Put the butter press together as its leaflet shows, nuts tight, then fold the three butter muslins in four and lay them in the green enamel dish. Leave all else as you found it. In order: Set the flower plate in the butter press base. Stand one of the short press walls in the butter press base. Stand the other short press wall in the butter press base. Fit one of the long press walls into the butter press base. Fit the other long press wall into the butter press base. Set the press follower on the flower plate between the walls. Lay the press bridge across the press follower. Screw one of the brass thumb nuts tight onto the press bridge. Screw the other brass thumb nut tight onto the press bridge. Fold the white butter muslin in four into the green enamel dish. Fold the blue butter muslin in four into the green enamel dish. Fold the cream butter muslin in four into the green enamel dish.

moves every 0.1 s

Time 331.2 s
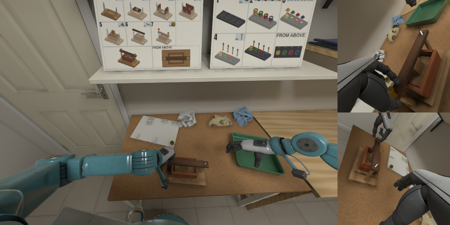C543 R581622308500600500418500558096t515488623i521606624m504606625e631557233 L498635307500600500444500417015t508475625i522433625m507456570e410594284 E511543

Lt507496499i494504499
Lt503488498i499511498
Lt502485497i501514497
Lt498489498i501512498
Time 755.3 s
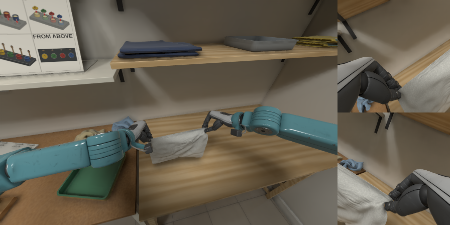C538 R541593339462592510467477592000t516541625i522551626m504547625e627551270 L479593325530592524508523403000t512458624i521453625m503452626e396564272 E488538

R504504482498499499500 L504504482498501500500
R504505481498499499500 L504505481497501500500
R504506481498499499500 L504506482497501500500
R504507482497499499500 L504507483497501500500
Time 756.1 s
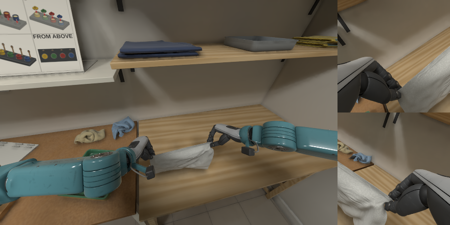C538 R544600324465594502464484592000t516541625i522551626m504547625e631543263 L482600310530594516506515401000t512458624i521453625m503452626e396569270 E488538

R503517485497499499500 L504517485497501500500e501510496
R503517486497499499500 L503516486498501500500e501510496
R503516486498499499500 L503516486497501500500e501510496
R503516486498499499500 L503516487497501500500e501509495
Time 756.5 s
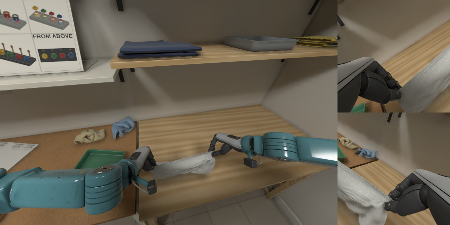C538 R546607317467594498462488592000t516541625i522551626m504547625e631542261 L484607304531594512504511401000t512458624i521453625m503452626e397573268 E488538

R503516486498499499500 L503516487497501500500e502509495
R503516487497499499500 L503516487498501500500e501509495
R503516487497499499500 L503516486497501500500
R503516488498499499500 L503516487
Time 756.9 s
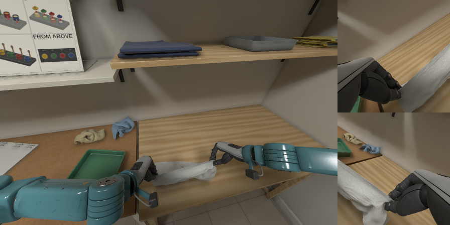C538 R547614312468595495461492592000t516541625i522551626m504547625e631542261 L485614298531595508503508400000t512458624i521453625m503452626e398577266 E488538

R502516488498499499500 L502516488498500500500
R502515489498499499500 L502515489497501500500
R502513491498499499500 L502513491
R502510493498500499500 L501511493
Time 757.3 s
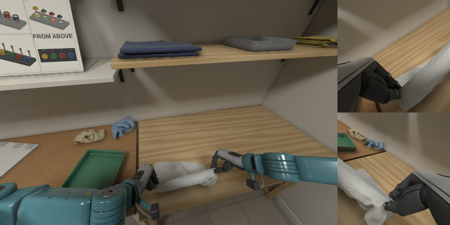C538 R548621307469595492460495591000t516541625i522551626m504547625e631543261 L486620293531595505502504400000t512458624i521453625m503452626e398581264 E488538

R501508494 L501508495499500500500
R501506496 L500505496
Rt501518493 L500503498499500500500
R500501499
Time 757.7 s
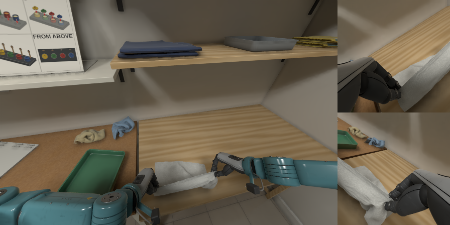C538 R548623305470595491460496592000t516541625i522551626m504547625e631544261 L487623291531595504502503400000t512458624i521453625m503452626e398583263 E488538

L500500500
R500500500
hold
R500500501 L500500502
R500500501499500500500 L500500504499501500500
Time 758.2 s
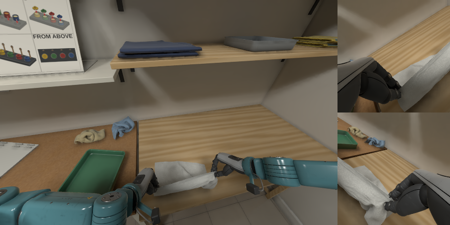C538 R548623305470595491460496592000t516541625i522551626m504547625e631544261 L487623291531595503502503400000t512458624i521453625m503452626e399583263 E488538

R500501502499500499500 L499501507
R500502503499500499500 L499501511499502500500e497492504
R499503504498501499500 L499502514498503500500e497490505
R499503505498502499500 L499503516498503500500e497491505
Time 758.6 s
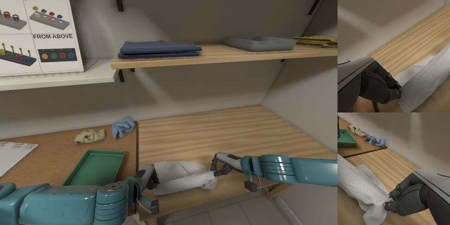C538 R548624306471595489460499592000t516541625i522551626m504547625e631546262 L486624296531595500499501400000t512458624i521453625m503452626e398580264 E488538

R499504506498502499500 L499504518498503500500
R500506507497501499500 L498504519498503500500
R500507508497501499500 L499505520497503500500
R499507509497502499500 L499507520497504500500
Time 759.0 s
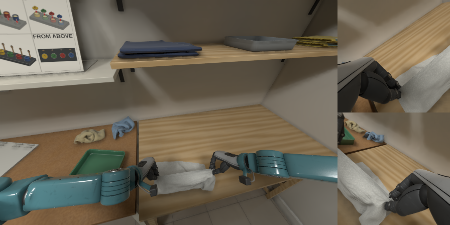C538 R548626309472595486462503593000t516541625i522551626m504547625e630549263 L486626303531595495494497400000t512458624i521453625m503452626e397577266 E488538

R499507509498502499500 L499507519498504500500
R499508509498502499500 L499507518498503500500
R500509509497502498500 L499508518497503500500
R500508509497502499500 L500509518497504500500e504493507
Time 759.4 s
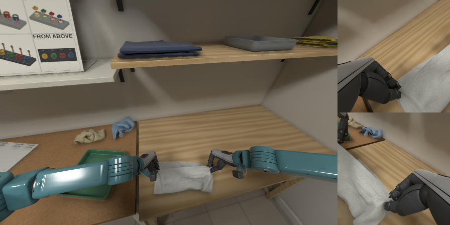C538 R548630313473595483465507593000t516541625i522551626m504547625e629554266 L485629311530595490489493401000t512458624i521453625m503452627e398575268 E488538

R500509510498502499500 L500509517498504500500e505493508
R500510510498502499500 L500510516498504500500
R499512511497502499500 L500512516497504501500
R500512512497503499500 L500513516497505501500
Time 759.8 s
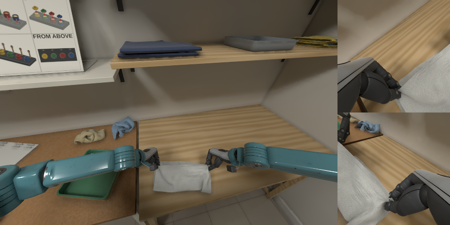C538 R548634317474594480468511594000t516541625i522551626m504547625e626559268 L485633318529594484483489402000t512458624i521453625m503452627e401573272 E488538

R500513513498503499500 L500515516498505500500
R500514512498503499500 L500515515498504500500
R500515511498503499500 L500515513498504501500
R500515511498502499500 L500515512498504501500
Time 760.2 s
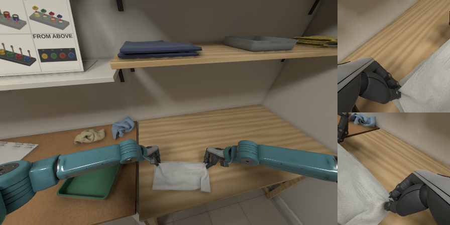C538 R548640322474594477472515595000t516541625i522551626m504547625e624565271 L485640324527594479477485404000t512458624i521453625m503452627e405573274 E488538

R500515511498502500500 L500516511498503500500
R500515509498502500500 L500516510498503500500
R500514507498501499500 L500515508498503501500
R500512506499501499500 L500512506498502501500
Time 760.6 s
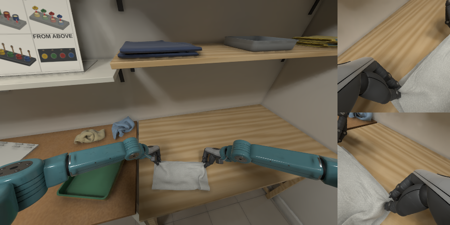C538 R548646326475593475474519595000t516541625i522551626m504547625e620569274 L485646328525593475472482406000t512458624i521453625m503452627e410574276 E488538

R500510505499501500500 L500510505
R500508504499501500500 L500508503499501500500
R500505502 L500505502
R500502501
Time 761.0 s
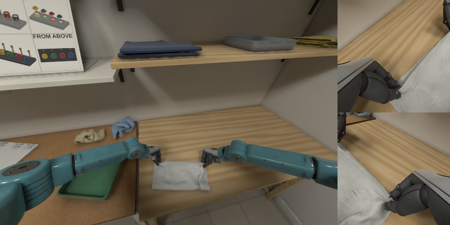C538 R548650327474593474476520595000t516541625i522551626m504547625e619572275 L485650330525593473471480406000t512458624i521453625m503452627e413575277 E488538

hold
hold
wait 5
L499501502
R500501500 L499502503
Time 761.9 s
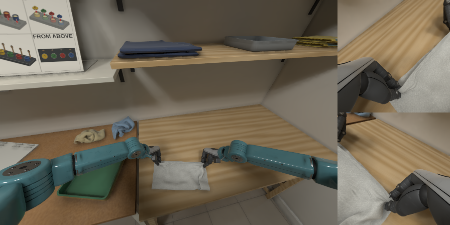C538 R548650327474593474476520595000t516541625i522551626m504547625e619572275 L485650330525593473471480406000t512458624i521453625m503452627e413575277 E488538

R500502501 L500502504
R500502501 L499502505
R500502501 L499502505
R500502501 L499502504
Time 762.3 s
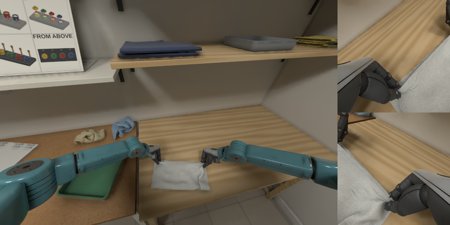C538 R548651328474593474476520595000t516541625i522551626m504547625e618572275 L485651332525593473471480406000t512458624i521453625m503452627e414576277 E488538

hold
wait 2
Rt501515494i498489495m501498498 Lt504487495i499507497m501505496
Rt500502498i499501499m500508500 Lt504500498i500495500m501493499
Rt499487499i499514500m500518501 Lt503515500i500483501m501484499
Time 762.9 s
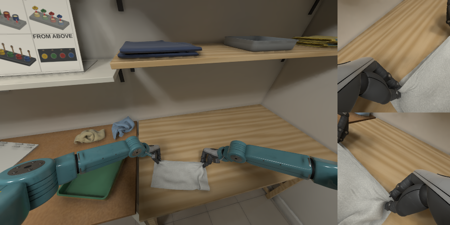C538 R548651328474593474476520595000t516541624i522552626m504549625e618572275 L485651333525593473471480406000t512458624i522453625m503450626e415576277 E488538

Rt499481500i499517500m500522501 Lt503520501i500478502m500482501
Rt500481500i499517499 Lt503519501i499479500m500487499
Rt500490501 Lt501509500i499488499m500491499
Rt500497500i500504500
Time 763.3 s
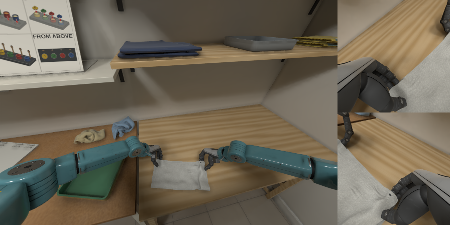C538 R548651328474593474476520595033t515523624i521570625m504571626e618572275 L485651333525593473471480406032t515478624i521430626m504432625e415576277 E488538

Li500499499m500497500
hold
Ri500499500
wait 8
R500499501 L499499501
R500496502 L499496502
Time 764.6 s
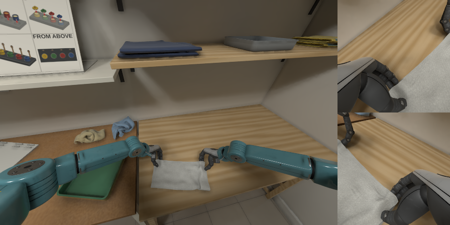C538 R547651328474593474476520595034t515523624i521571625m504571626e618572275 L485651333525593473471480406034t516478624i521429625m504429625e415576277 E488538

R501492504 L498492503e498492503
R502489504 L498488503
R503486504 L497486503
R503485504 L496485503
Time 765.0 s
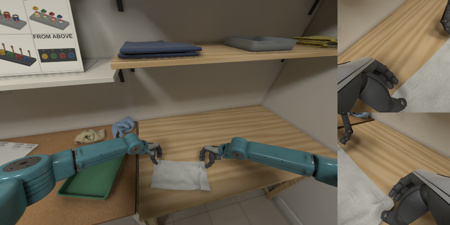C538 R548646330474593474476520595034t515523624i521571625m504571626e619570275 L484646334525593473471480406034t516478624i521429625m504429625e413573278 E488538

R503484503 L496485502
R504485502 L497484501
R504484502 L497484502
R503484502 L496484502
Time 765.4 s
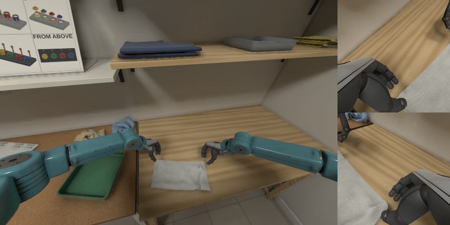C538 R550640331474593474476520595034t515523624i521571625m504571626e621567275 L482640335525593473471480406034t516478624i521429625m504429625e410569279 E488538

R503484501 L496484501
R503484501 L496484500
R503486501 L497486500
R502489501 L497490500
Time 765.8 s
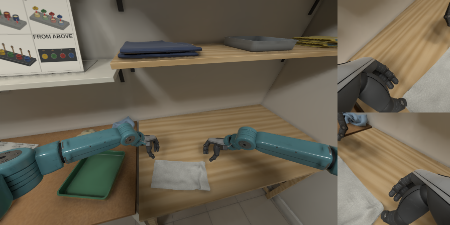C538 R551633331475593474476520595034t515523624i521571625m504571626e623563274 L480633335525593473471480406034t516478624i521429625m504429625e408566279 E488538

R501494500 L498494500
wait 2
R500500500
hold
R499500499500499500500t500494500i500506500m500505500 L501500499500501500500t500506500i500494500m500493500
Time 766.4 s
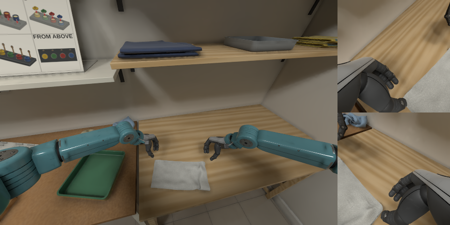C538 R551631331474593474476520595034t515523624i521571625m504571626e623562274 L480632335525593473471480406034t516478624i521429625m504429625e407565279 E488538

R498500498500498500500t500490500i500510500m500510500 L502500499501502500500t500510500i500490500m500489500
R497500495501496500500 L503500499501504500500
R495500493502495500500t500494500 L504500499502505500500
R494500491502493499500i500502500 L506500498503507501500
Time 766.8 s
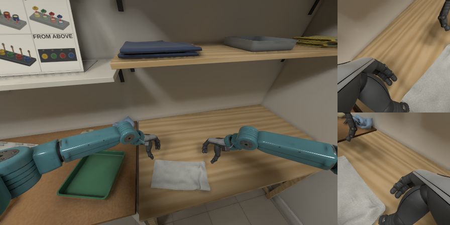C538 R550631329476594474470518594053t515513624i521581625m504581626e623562274 L481632335523594474465483408053t515487624i521419625m504418625e407566279 E488538

R492500489503492499500 L507500497503508501500
R491500488503491499500 L508500497503509501500e504497503
R489500486504489499500 L509500497504511500500e504497503
R488501486504488499500 L510500497504512500500
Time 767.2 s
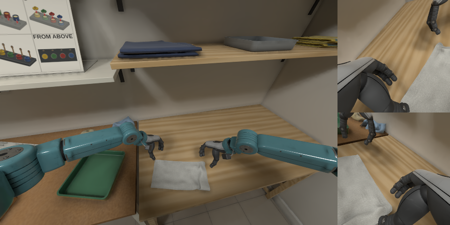C538 R546632324482595476456514589054t515512624i521581626m504581626e623562273 L485632333518595476452487413054t516488624i521419625m504418625e409565280 E488538

R488501486504488499500 L510501497504513501500
R488501487504487500500 L511502497504513501500
R488501488504487500500 L511502497504512501500
R487502489504488499500 L511502497505512501500
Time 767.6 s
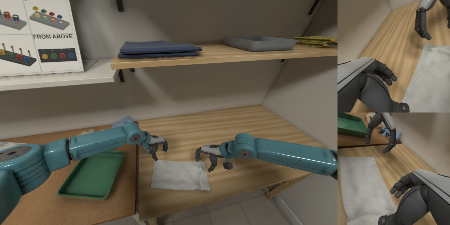C538 R541632318487597479441509580054t515512624i521581626m504581626e623563274 L489632332512597479437491423054t516488624i521419625m504418625e412566281 E488538

R487502489504488499500 L511502497505513500500
R487503489504488499500e497502505 L511502497504513500500
R487502490505488499500 L512502498504512501500
R487502491504487499500 L512503498504512501500
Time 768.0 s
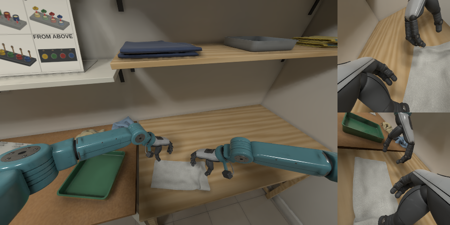C538 R536633314492598484427505569054t515512624i521581626m504581626e621565276 L494634331508598483423495436054t516488624i521419625m504418625e416567282 E488538

R487503492504487499500 L511503498505512501500
R487504493504488499500 L512503497505513501500
R487504493504488499500 L512504498504513501500
R487504493504488499500 L513504498504512500500
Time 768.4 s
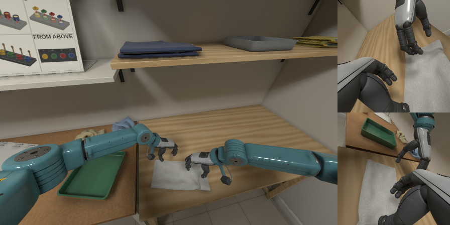C538 R530635311496599489416503554054t515512624i521581626m504581626e618568278 L499635331504599489413498452054t516488624i521419625m504418625e420568283 E488538

R487504494504488499500 L512504498504512500500
R487504494504488499500 L512504497505513501500
R487505494505487500500 L512505498505513501500
R487505495505487500500 L513505498504512501500
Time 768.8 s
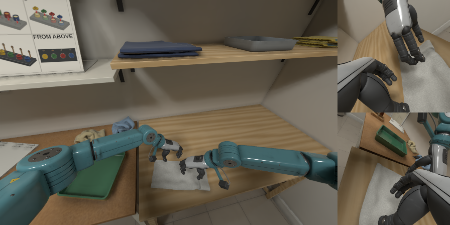C538 R525637309498600495407500538054t515512624i521581626m504581626e615572281 L504637330501600495405500469054t516488624i521419625m504418625e426571283 E488538

R487505495504488499500 L513506498504512501500
R487506496503488499500 L513507498504512501500
R486509497503488500500 L513508498503513500500
R487512498502488500500 L512511499502512500500
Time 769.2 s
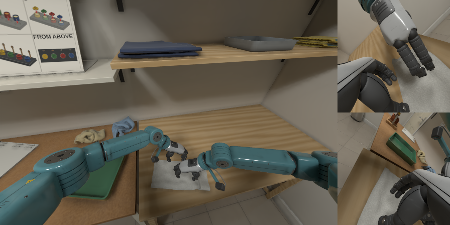C538 R519640307500600500402500520054t515512624i521581626m504581626e611575284 L510640329500600500401500487054t516488624i521419625m504418625e433573284 E488538

R489515499500489500500 L511516500501511500500
R491516500500491500500 L509517500500509500500
R492516501500492500500 L508516500500508500500
R493513501500494500500 L507513500500506500500
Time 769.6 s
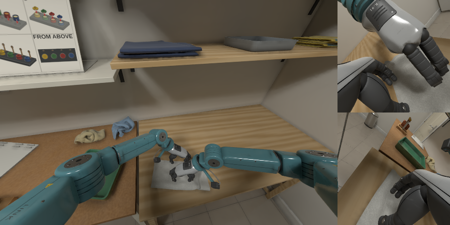C538 R515647308500600500400500507054t515512624i521581626m504581626e605578287 L513647329500600500400500500054t516488624i521419625m504418625e443577282 E488538

R495510501500495500500 L505509500500505500500
R497506500 L503506499
L501503500
hold
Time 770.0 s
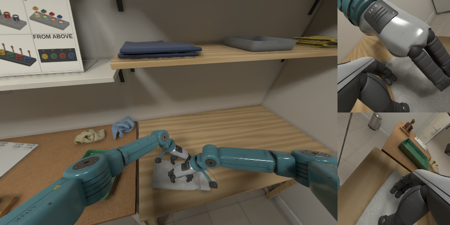C538 R514649308500600500400500504054t515512624i521581626m504581626e603579288 L515649329500600500400500503054t516488624i521419625m504418625e449578281 E488538

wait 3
R500502500 L500502500
R500504500500500501500 L500503500
R500505500 L500504501500501499500
R500505500500500501500 L500504501
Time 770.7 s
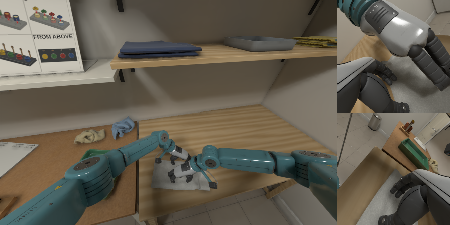C538 R514650308499600500400499504054t515512624i521581626m504581626e603580288 L515650329500600500400500504054t516488624i521419625m504418625e450578281 E488538

R500505500500500501500 L500505500500500499500
R500504500500499501500 L500504500
L500502500500500499500
R500501500500500501500
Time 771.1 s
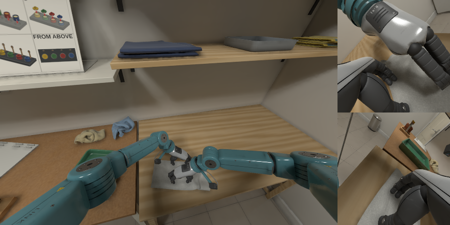C538 R514652308498600500400498503054t515512624i521581626m504581626e603580288 L515652329502600500400502504054t516488624i521419625m504418625e451579280 E488538

hold
hold
L500501500
R500501500 L500502500
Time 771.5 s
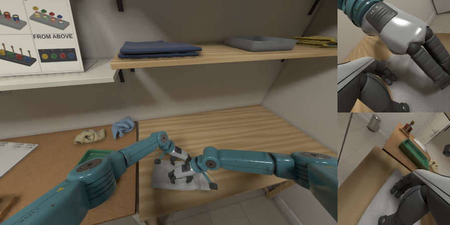C538 R514652308497600500400497503054t515512624i521581626m504581626e603581287 L515652329502600500400502504054t516488624i521419625m504418625e451579280 E488538

R500502500 L500502500
R500503500 L500502500
R500503500 L500503500
R499503500 L500503500
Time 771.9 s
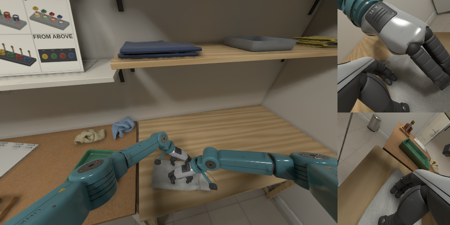C538 R514653308497600500400497503054t515512624i521581626m504581626e603581287 L515653329502600500400502504054t515488624i521419625m504418625e452579280 E488538

R500504500 L500503500
L500503500
R501503500
Rt500501501 L500503500
Rt500502501 Lt499499501
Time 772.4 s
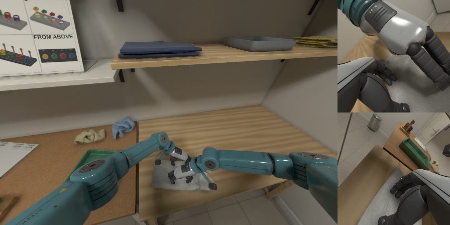C538 R514653308498600500400498503055t515511624i521581626m504581626e603581288 L515653330502600500400502504055t516488624i521419625m504418625e453579280 E488538

hold
hold
R500503500t500504500i500495500m500495500 Lt500495500i500505500m500505500
Lt500496500
Ri500495500m500494500 L499503500t500495499i500505500
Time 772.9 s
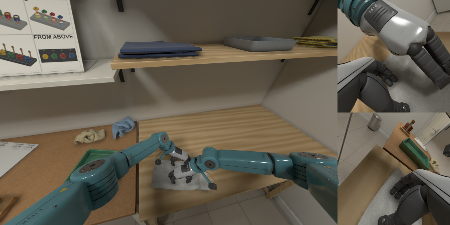C538 R514653308498600500400498503050t515512625i521577626m504577626e602581288 L515653330501600500400501504050t516488625i521423625m504423625e453579280 E488538

R501502500i500495500m500494500 L499502500i500504500m500504500
Rt500505500i500494500m500494500 Lt500495500i500504501m500504501
Ri500494500m500494500 Lt500495500i500504500m500504500
Rt500505500i500494500m500494500 Li500505500m500505500
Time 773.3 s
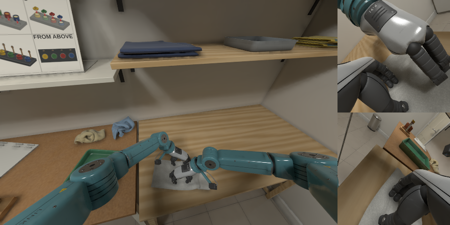C538 R514653308498600500400498503041t515514625i521570626m504570626e603581288 L515653330502600500400502504041t515484624i521428625m504427625e452579280 E488538

R500503500t500506500i500494500m500494500 Lt500495500i500506500m500505500
Rt500506500i500494500m500494500 L500503500t500495500m500505500
Rt500507500i500494500m500494500 Lt500495500i500505500m500505500
Rt500507500i500494500m500494500 Lt500495500i500506500m500505500
